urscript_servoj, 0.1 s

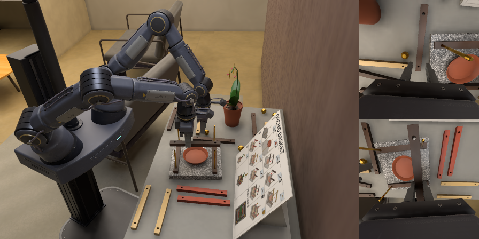R joints -28 65 18 67 -35 67 31, 492 126 166, -1 0 -100, 43 -90 -1, 19. L joints 8 41 -15 101 -16 34 14, 454 335 75, -1 0 -100, 33 -94 0, 34. Torso joints 573. Base. Camera 955 -640 937, -44 68 -59, 86 50 -6
servoj([-0.4825, 1.1359, 0.3172, 1.1640, -0.6099, 1.1742, 0.5362]) # right
rq_move(211) # right
servoj([0.1358, 0.7118, -0.2643, 1.7566, -0.2847, 0.5988, 0.2412]) # left
rq_move(176) # left
set_torso([0.573])
set_base([0.000, 0.000, 0.0000])

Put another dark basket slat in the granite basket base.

servoj([-0.4712, 1.1304, 0.3156, 1.1701, -0.6112, 1.1706, 0.5268]) # right
rq_move(255) # right
servoj([0.1349, 0.7250, -0.2695, 1.7599, -0.2886, 0.5765, 0.2468]) # left
